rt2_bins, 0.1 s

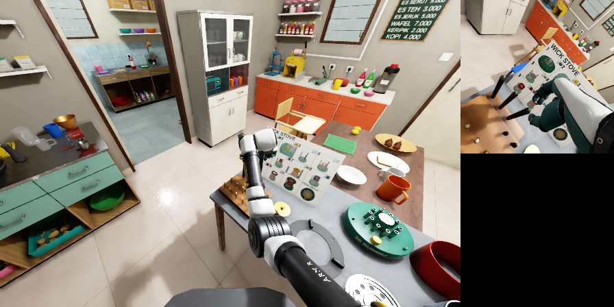R 645 -172 215, 0 0 -100, 90 -44 0, 28, tips 15 25 124, 24 68 125, 6 68 125, -10 40 67, -21 39 60. Base. Head -1 39. Camera 82 -4 727, 77 -1 -64, -2 -100 0

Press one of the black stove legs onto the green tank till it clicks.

0 128 128 119 128 128 128 182 128 128 128 128 128 128 128 128 128 128 128 128 128 128 128 128 128 128 128 128
